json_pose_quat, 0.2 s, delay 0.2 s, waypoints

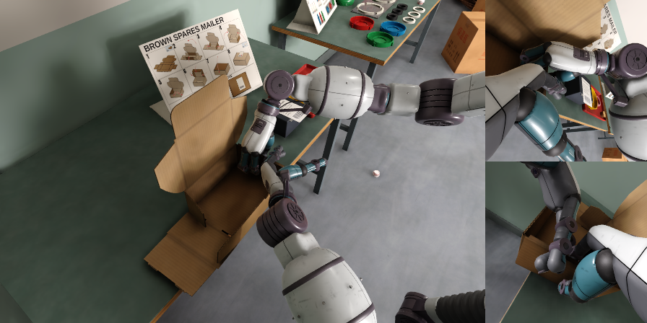R 651 -65 812, -1 3 -100, 1 100 3, 6, tips 21 46 153, 30 72 154, 6 73 153. L 533 -89 906, -13 -99 -11, -92 8 38, 119, tips 22 14 152, 32 -130 154, 16 -124 155. Base. Camera 296 481 1540, 41 -54 -74, -80 -60 0
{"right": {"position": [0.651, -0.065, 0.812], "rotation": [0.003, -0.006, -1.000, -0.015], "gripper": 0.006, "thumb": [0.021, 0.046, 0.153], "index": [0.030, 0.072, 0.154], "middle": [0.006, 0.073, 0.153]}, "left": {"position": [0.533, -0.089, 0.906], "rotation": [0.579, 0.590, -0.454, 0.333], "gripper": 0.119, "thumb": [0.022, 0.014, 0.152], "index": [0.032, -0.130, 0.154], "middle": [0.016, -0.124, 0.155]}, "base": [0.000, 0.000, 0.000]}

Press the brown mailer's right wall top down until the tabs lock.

{"right": {"position": [0.654, -0.065, 0.812], "rotation": [0.005, -0.005, -1.000, -0.017], "gripper": 0.000, "thumb": [0.023, 0.052, 0.151], "index": [0.029, 0.067, 0.153], "middle": [0.006, 0.071, 0.152]}, "left": {"position": [0.538, -0.087, 0.887], "rotation": [0.611, 0.598, -0.421, 0.303], "thumb": [0.021, 0.014, 0.151], "index": [0.030, -0.130, 0.154], "middle": [-0.017, -0.151, 0.144]}, "base": [0.000, -0.001, 0.000]}
